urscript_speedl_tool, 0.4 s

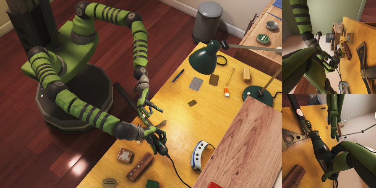R 109 1260 554, 48 79 -38, 65 -2 76, 45, tips 14 13 148, 24 73 145, 6 74 145. L 98 1233 705, 64 47 -61, 54 30 79, 85, tips 15 28 141, 15 -111 144, 7 -33 81. Camera 2118, 2 82 57, 100 -2 0

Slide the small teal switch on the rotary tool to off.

speedl(in_tool([-0.020, 0.020, 0.042, 0.29, 0.03, 0.32]), a=5) # right
rq_move(188) # right
set_thumb([0.000, 0.000, 0.000]) # right
set_index([0.000, 0.000, 0.000]) # right
set_middle([0.000, 0.000, 0.000]) # right
speedl(in_tool([-0.040, 0.107, -0.104, 0.00, 0.00, 0.00]), a=5) # left
rq_move(73) # left
set_thumb([0.000, 0.000, 0.000]) # left
set_index([0.000, 0.000, 0.000]) # left
set_middle([0.000, 0.000, 0.000]) # left
